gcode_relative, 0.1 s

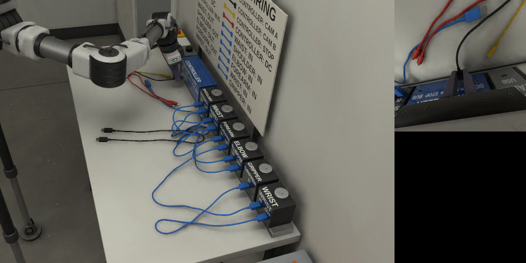R 777 35 854, 25 0 -97, -1 100 -1, 15. Base. Camera 383 -1231 1696, 28 72 -64, 95 -32 6

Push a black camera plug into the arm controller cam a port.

G91 G1 X2.3 Y-0.4 Z0.6 A0.0 B0.0 C0.0 S0.0
